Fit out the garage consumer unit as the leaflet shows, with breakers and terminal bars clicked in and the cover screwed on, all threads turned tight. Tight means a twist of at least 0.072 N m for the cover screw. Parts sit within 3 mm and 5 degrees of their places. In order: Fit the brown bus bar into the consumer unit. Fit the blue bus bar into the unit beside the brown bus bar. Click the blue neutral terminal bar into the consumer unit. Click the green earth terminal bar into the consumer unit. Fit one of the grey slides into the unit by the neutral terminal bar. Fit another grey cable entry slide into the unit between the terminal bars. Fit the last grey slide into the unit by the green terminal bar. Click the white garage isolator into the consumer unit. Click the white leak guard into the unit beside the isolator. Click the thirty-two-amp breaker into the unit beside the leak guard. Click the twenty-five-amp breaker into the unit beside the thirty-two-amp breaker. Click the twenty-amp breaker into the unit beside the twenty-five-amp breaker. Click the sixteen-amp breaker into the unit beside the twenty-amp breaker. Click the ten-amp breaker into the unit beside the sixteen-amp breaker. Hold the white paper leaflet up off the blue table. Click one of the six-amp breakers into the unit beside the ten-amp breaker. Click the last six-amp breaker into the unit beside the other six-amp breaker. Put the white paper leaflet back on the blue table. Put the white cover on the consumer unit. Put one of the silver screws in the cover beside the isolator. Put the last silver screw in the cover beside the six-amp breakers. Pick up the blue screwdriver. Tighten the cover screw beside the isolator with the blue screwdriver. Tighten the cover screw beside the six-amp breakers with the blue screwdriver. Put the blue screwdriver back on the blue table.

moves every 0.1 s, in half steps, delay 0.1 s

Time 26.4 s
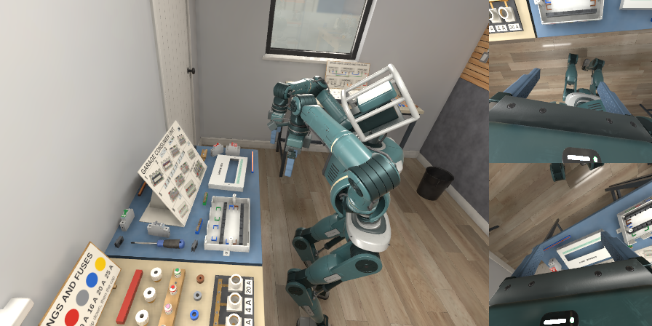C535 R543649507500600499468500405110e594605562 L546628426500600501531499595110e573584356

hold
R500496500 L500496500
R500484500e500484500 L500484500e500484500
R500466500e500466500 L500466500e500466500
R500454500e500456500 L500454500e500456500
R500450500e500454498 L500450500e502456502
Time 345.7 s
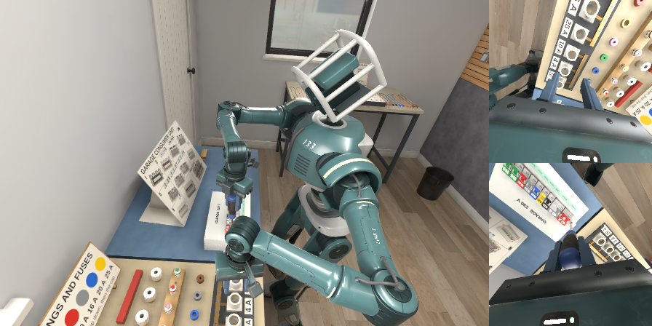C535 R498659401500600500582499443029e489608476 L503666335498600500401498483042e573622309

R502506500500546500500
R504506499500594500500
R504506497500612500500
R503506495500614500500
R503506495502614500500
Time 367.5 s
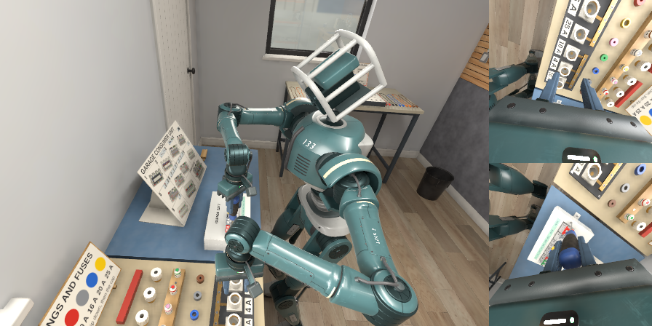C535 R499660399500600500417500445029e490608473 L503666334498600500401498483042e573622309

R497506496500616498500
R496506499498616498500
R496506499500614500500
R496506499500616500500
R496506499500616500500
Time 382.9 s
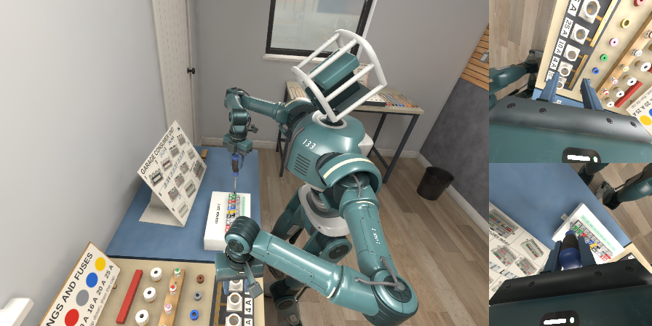C535 R500659460501600499577499436029e494615534 L503666334498600500401498483042e573622309

R502504500500590500500e502486500
R502504498500610500500
R502504498500614500500
R501504496500616500500
R499504496500616500500
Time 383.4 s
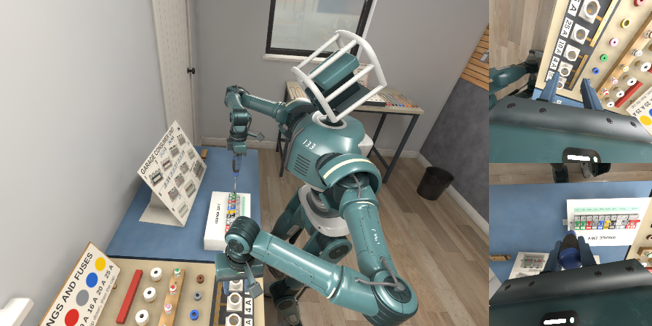C535 R501659459501600499496499400029e494613534 L503666334498600500401498483042e573622309

R499504496500616500500
R497504496500614500500e500488500
R497504496502616500500
R497504496502616500500
R498504498500614500500e502486500
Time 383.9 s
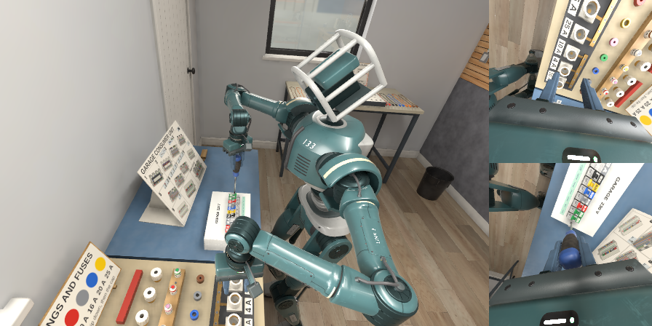C535 R500659458501600500410501456029e494610533 L503666334498600500401498483042e573622309

R496504501500614500500
R496506501500616500500
R496506501502616500500
R496506501502616500500e502486500
R496506503502616500500
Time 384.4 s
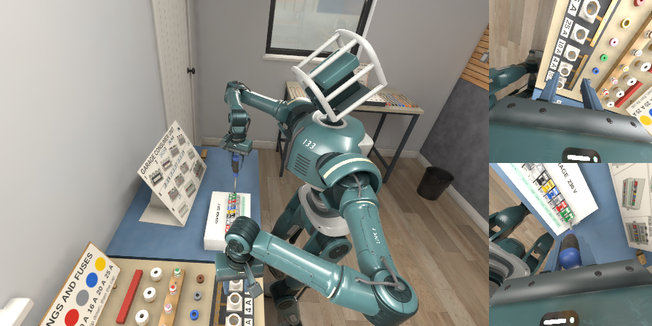C535 R499659458501600499419501558029e495606533 L503666334498600500401498483042e573622309

R498506502500614500500
R499506504500614500500
R499506504500614500500
R499506504502614500500e504482499
R499506504502616498500
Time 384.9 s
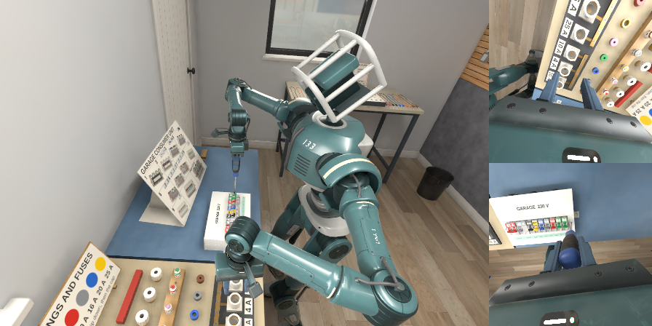C535 R499659459500600500522500597029e496603534 L503666334498600500401498483042e573622309

R501504504500606500500
R500496502500564500500
R500488500500516500500
R500488498500458500500
R500496498500412500500
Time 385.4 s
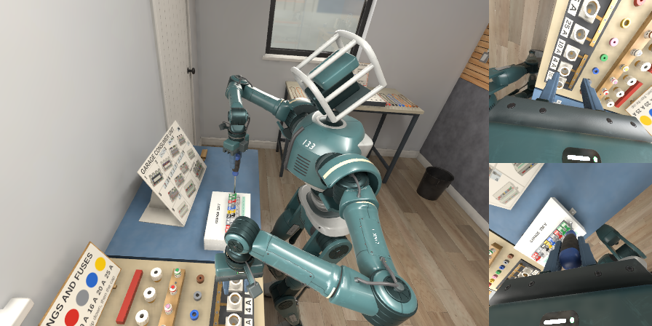C535 R499657459500600500545500589029e496601535 L503666334498600500401498483042e573622309

R499500496500392500500
R501500496500388500500e495508495
R501500496500388500500
R502500498500390500500
R504500497500388500500
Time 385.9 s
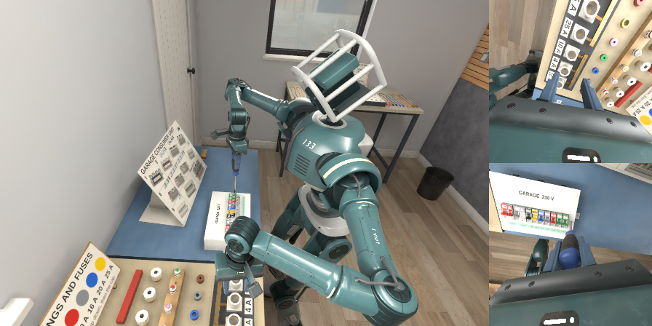C535 R499658458501600500445501583029e495605534 L503666334498600500401498483042e573622309

R504498499500388500500
R504498499500386500500e498508498
R504500499500386500500
R504500499500388500500
R502500502500388500500
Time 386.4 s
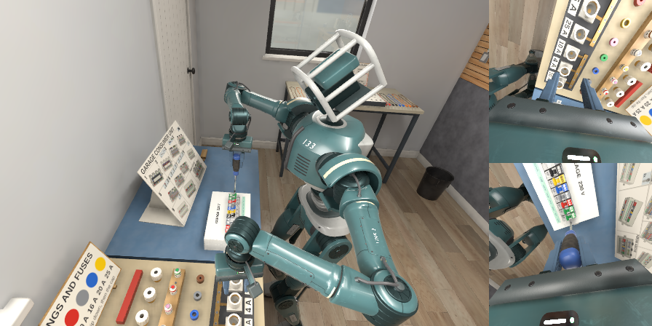C535 R500657458501600500402501481029e494609533 L503666334498600500401498483042e573622309

R503500504500388500500e501508504
R503500504500388500500
R503500504500388500500
R501500504500388500500
R501500504500386500500e500510502
